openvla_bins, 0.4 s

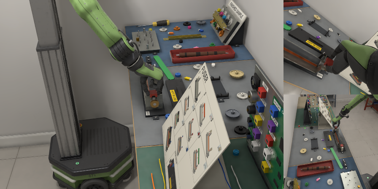R 44 -8 1408, 5 84 53, 100 -7 2, 12, tips 15 28 124, 16 65 125, 7 45 63, -10 43 55. Base. Camera 843, -6 -84 -53

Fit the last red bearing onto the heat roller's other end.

129 127 132 128 128 127 0 128 128 128 127 129 128 128 128 128 128 128 128 128 128 128
